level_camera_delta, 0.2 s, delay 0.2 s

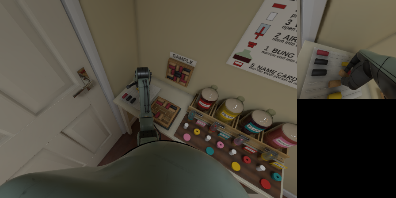R -55 729 592, 17 98 -7, -37 13 92, 6, tips 20 38 149, 21 74 150, 8 52 77, -13 50 69. Base. Head 21 55. Camera 802, 0 82 57, 100 0 0

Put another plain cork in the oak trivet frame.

R544500430492553498494t501507499i501493499m500501499r500500500 B500500500
